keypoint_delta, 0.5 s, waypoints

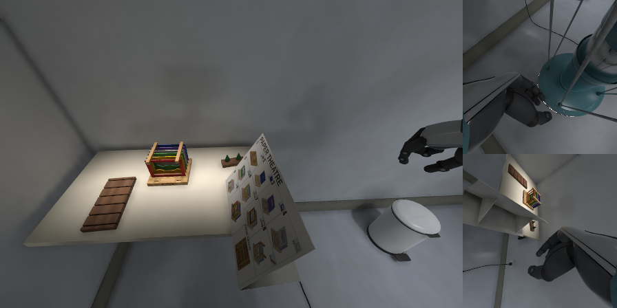R 397 259 266, 19 95 26, -81 0 59, 14, tips 15 26 124, 15 67 126, 6 43 74. L -244 812 -102, 19 75 -63, -25 -58 -77, 26, tips 15 -26 124, 22 -67 125, 4 -67 125. Base. Camera 1425, 0 66 75, 100 0 0

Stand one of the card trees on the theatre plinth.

R498499500503500497496501502t500500500i500499500m500500500 L499500500501503503499498496t500500500i501500500m500501500 B497462453
